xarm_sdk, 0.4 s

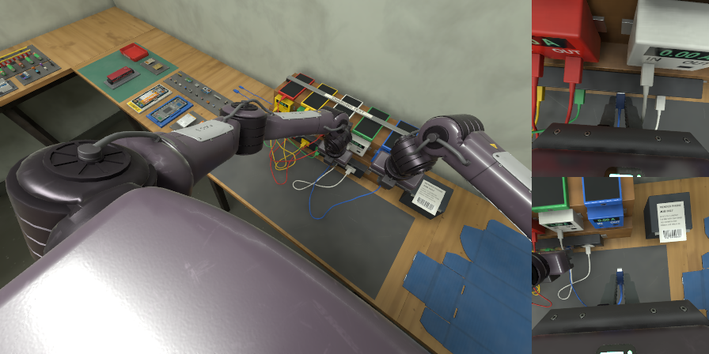R 582 -14 1020, 34 0 -94, 0 -100 0, 11. L 662 163 871, 34 0 -94, 0 -100 -1, 14. Base. Camera 106 44 1586, 40 33 -85, 63 -78 0
right.set_servo_cartesian([581.5, -14.0, 1020.0, -179.8, -20.0, -0.2])
right.set_gripper_position(83)
left.set_servo_cartesian([662.3, 162.9, 871.1, -179.6, -19.7, -0.4])
left.set_gripper_position(110)
base.move(0.0, 0.0, 0.0)

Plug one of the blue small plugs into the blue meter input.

right.set_servo_cartesian([582.7, -14.2, 1019.1, -179.9, -19.9, -0.2])
right.set_gripper_position(3)
left.set_servo_cartesian([674.6, 162.3, 871.1, -179.7, -20.4, -0.4])
left.set_gripper_position(0)
